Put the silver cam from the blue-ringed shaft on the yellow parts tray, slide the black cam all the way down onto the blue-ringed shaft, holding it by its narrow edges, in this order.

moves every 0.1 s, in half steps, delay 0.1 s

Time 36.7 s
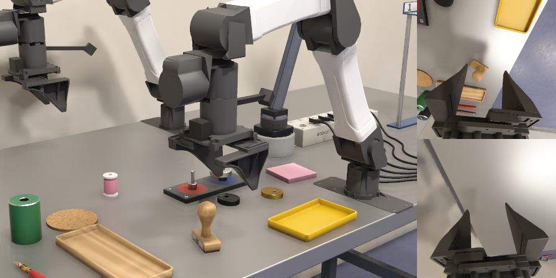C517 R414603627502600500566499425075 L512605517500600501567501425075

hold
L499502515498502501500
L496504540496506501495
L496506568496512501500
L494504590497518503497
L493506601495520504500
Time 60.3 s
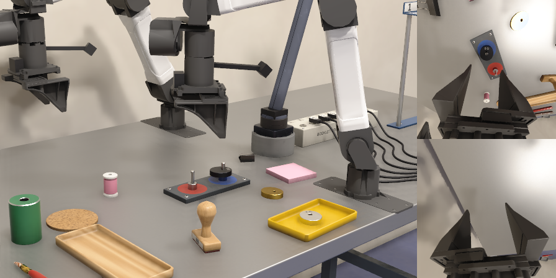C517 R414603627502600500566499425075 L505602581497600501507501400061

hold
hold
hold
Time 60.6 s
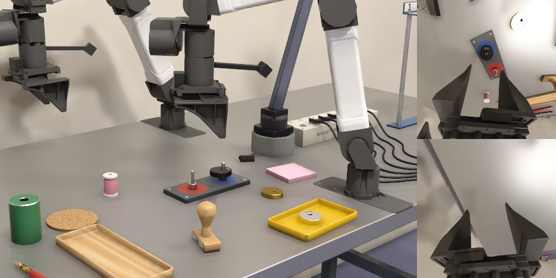C517 R414603627502600500566499425075 L505602581497600501507501400061

done
